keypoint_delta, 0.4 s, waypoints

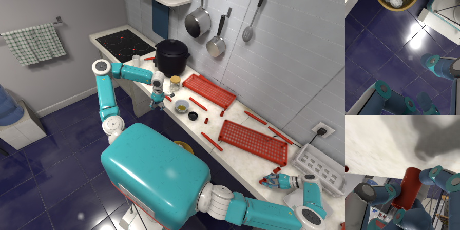R 592 963 326, -63 71 29, -49 -8 -87, 17, tips 0 -12 123, 33 0 123, 0 19 127, 17 0 79. L -43 821 736, 0 100 -1, 66 0 -75, 57, tips 0 35 123, -17 0 79, 0 -35 123, -33 0 123. Base. Camera 1021, 5 78 63, 100 -6 0

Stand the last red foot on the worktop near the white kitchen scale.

R500506499492499488507501513t500504498i500500500m500492497r500500500 L500500500497500503503500496t500500499m500500500r501500500 B500500500
